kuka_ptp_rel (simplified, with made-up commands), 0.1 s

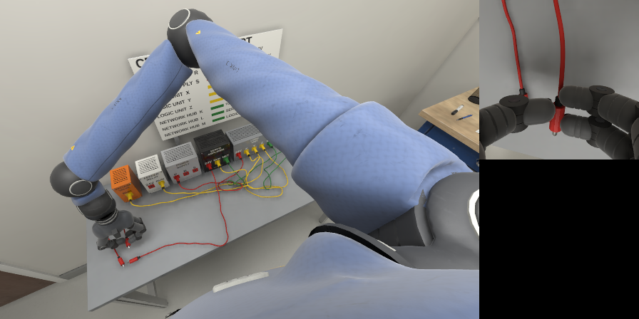R joints 92 -4 -118 107 -56 -6 -80, 506 232 69, -3 10 -99, 15 -98 -11, 3, tips 0 -15 159, 15 9 160, -15 12 161. Torso joints 837. Base. Head -26 52. Camera 125 -33 826, 56 -27 -79, -44 -90 0

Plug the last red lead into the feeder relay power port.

PTP_REL {A1 -0.10, A2 1.21, A3 0.74, A4 0.65, A5 -0.83, A6 -0.99, A7 9.12}
GRIP(0.0)
